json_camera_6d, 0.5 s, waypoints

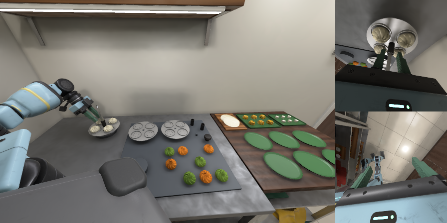R 399 268 -132, 0 85 52, 66 39 -64, 110. L -408 36 642, 49 73 48, -6 -52 85, 32. Base. Head 49 32. Camera 1313, 0 -85 -52
{"right": {"position": [0.399, 0.268, -0.132], "rotation": [0.752, -0.345, 0.562, 0.659, 0.394, -0.640], "gripper": 0.110}, "left": {"position": [-0.408, 0.036, 0.642], "rotation": [-0.870, 0.447, 0.208, -0.064, -0.521, 0.851], "gripper": 0.032}, "base": [0.000, 0.000, 0.000], "head": [0.851, 0.551]}

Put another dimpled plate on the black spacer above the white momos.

{"right": {"position": [0.399, 0.268, -0.132], "rotation": [0.752, -0.346, 0.562, 0.660, 0.394, -0.640], "gripper": 0.110}, "left": {"position": [-0.397, 0.054, 0.572], "rotation": [-0.901, 0.358, 0.245, 0.023, -0.525, 0.851], "gripper": 0.032}, "base": [0.000, 0.000, 0.000], "head": [0.851, 0.551]}
